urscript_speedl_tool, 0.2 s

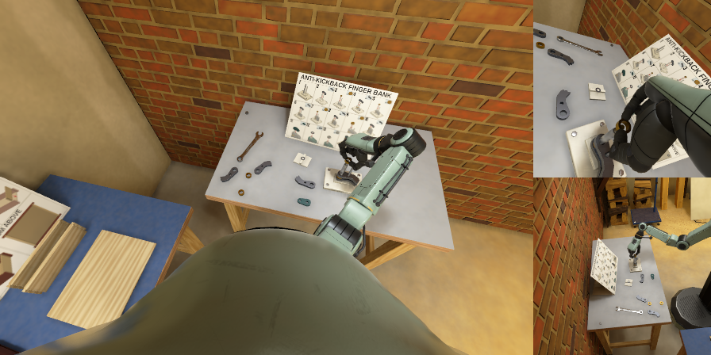R 316 720 527, -4 100 1, -44 -2 90, 9, tips 22 36 128, 24 74 130, 8 54 76, -13 52 68. Base. Camera 1709, 0 85 53, 100 0 0

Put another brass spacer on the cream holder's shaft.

speedl(in_tool([0.001, 0.000, 0.057, 0.00, 0.00, 0.00]), a=5)
rq_move(255)
set_thumb([0.000, 0.000, 0.000])
set_index([0.000, 0.000, 0.000])
set_middle([0.000, 0.000, 0.000])
set_ring([0.000, 0.000, 0.000])
set_base([0.000, 0.000, 0.00])
